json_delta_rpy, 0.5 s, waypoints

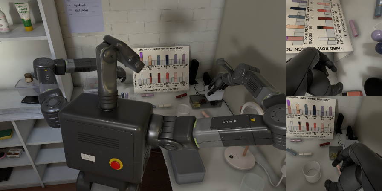R 418 -348 283, 0 50 -87, 100 0 0, 20, tips 15 22 124, 15 71 125, 6 44 74, -10 40 66, -21 39 60. L 632 196 116, 34 27 -90, -63 77 -1, 15, tips 15 -26 124, 15 -68 126, 6 -43 74, -10 -40 66, -21 -39 59. Base. Camera -492 -270 862, 79 21 -58, 26 -97 -1

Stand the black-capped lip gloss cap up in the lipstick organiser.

{"right": {"position": {"x": 0.0, "y": -0.2, "z": 0.0}, "thumb": {"thumb_x": 0.1, "thumb_y": -0.2, "thumb_z": 0.0}, "index": {"index_x": -0.3, "index_y": 0.3, "index_z": 0.0}, "middle": {"middle_x": -0.1, "middle_y": 0.0, "middle_z": 0.1}, "ring": {"ring_x": 0.0, "ring_y": 0.1, "ring_z": 0.1}, "little": {"little_x": 0.3, "little_y": 0.0, "little_z": 0.1}}, "left": {"position": {"x": 84.6, "y": 79.4, "z": -66.9}, "rotation": {"roll": -0.7, "pitch": 1.3, "yaw": -19.5}, "thumb": {"thumb_x": 0.1, "thumb_y": -0.1, "thumb_z": 0.0}, "index": {"index_x": -0.1, "index_y": -0.5, "index_z": 0.0}, "middle": {"middle_x": -0.1, "middle_y": -0.7, "middle_z": -0.6}, "ring": {"ring_x": -0.1, "ring_y": -0.3, "ring_z": -0.7}, "little": {"little_x": 0.2, "little_y": 0.0, "little_z": 0.1}}, "base": {"forward": 0.0, "left": 0.3, "turn_left": 0.0}}
